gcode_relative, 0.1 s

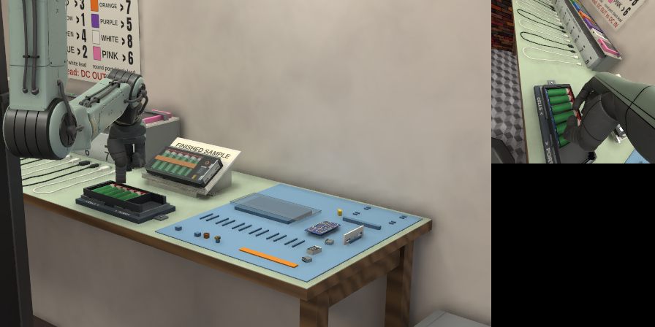R 20 383 56, 1 -5 -100, -35 94 -5, 5, tips 22 38 128, 24 74 130, 8 52 89, -13 48 79. Camera 739 -1201 596, -25 93 -28, 96 26 0

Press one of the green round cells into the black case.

G91 G1 X4.0 Y-2.8 Z0.0 A-0.7 B-0.3 C-6.0 S5.3
